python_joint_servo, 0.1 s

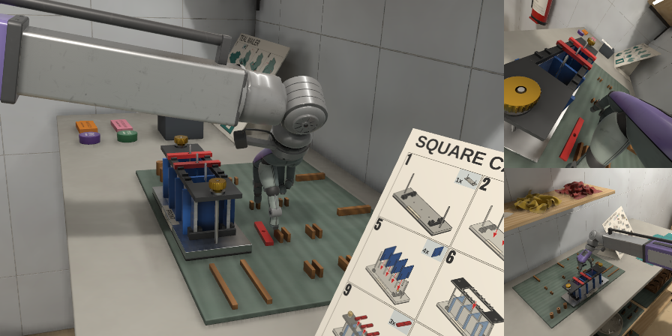R joints 10 80 256 36 -80 -93, 773 -19 858, -1 -3 -100, 22 97 -3, 61, tips 15 -8 122, 15 101 119, 7 36 86, -9 31 78, -18 32 70. Torso joints 690. Base. Camera 343 -800 1229, 43 84 -32, 90 -44 4
arm.servo_j([0.174, 1.396, 0.256, 0.625, -1.400, -1.629])
arm.gripper.move(0.061)
arm.move_thumb(0.015, -0.008, 0.122)
arm.move_index(0.015, 0.101, 0.119)
arm.move_middle(0.007, 0.036, 0.086)
arm.move_ring(-0.009, 0.031, 0.078)
arm.move_little(-0.018, 0.032, 0.070)
torso.move(0.690)
base.move(0.000, 0.000, 0.000)

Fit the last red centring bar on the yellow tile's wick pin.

arm.servo_j([0.174, 1.391, 0.256, 0.625, -1.396, -1.632])
arm.move_index(0.016, 0.101, 0.119)
